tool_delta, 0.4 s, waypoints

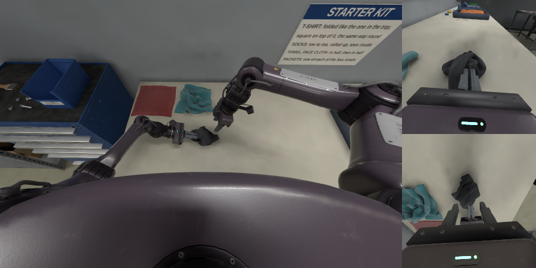R 73 544 326, -25 97 -1, 1 0 -100, 51. L -31 673 326, 93 37 1, -1 3 -100, 4. Base. Head 0 63. Camera 715, 0 89 45, 100 0 0

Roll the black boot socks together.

R506501497500499500500 L517499485498492523502 B500500500 E500500
